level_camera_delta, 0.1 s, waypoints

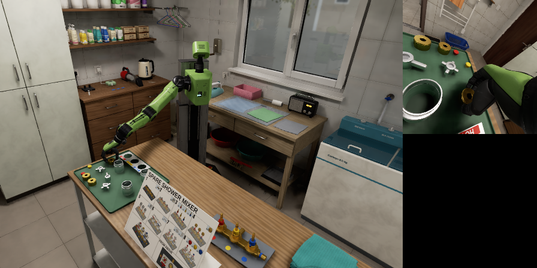R -526 923 1356, 0 100 1, -99 0 -14, 40, tips 15 18 125, 24 74 125, 6 73 126, -10 40 66. Base. Camera 1775, 2 47 88, 100 -3 0

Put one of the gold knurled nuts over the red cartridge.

R500500500500501500483t500499500i500493500m500498499r500500499
